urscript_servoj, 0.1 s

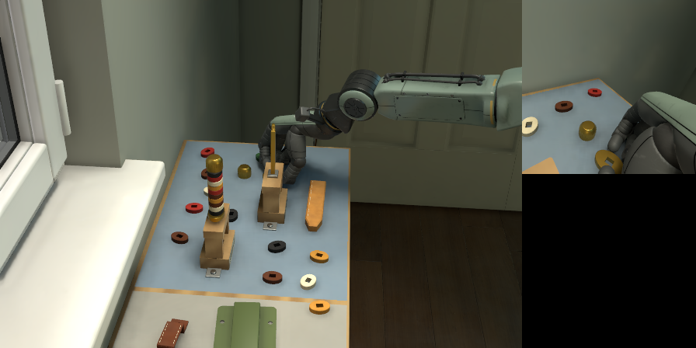R joints -1 -7 88 -11 -39 51, 558 19 4, 23 31 -92, 80 -60 0, 10, tips 22 34 129, 24 75 131, 8 52 89, -13 48 80. Torso joints 772. Camera 33 1152 813, 37 -76 -54, -90 -43 0
servoj([-0.0185, -0.1289, 1.5392, -0.1913, -0.6805, 0.8960])
rq_move(232)
set_thumb([0.022, 0.034, 0.129])
set_index([0.024, 0.075, 0.131])
set_middle([0.008, 0.052, 0.089])
set_ring([-0.013, 0.048, 0.080])
set_torso([0.772])

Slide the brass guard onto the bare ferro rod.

servoj([-0.0160, -0.1289, 1.5408, -0.1832, -0.6826, 0.8905])
rq_move(255)
set_thumb([0.023, 0.044, 0.124])
set_index([0.026, 0.064, 0.125])
set_middle([0.008, 0.052, 0.086])
set_ring([-0.013, 0.048, 0.076])
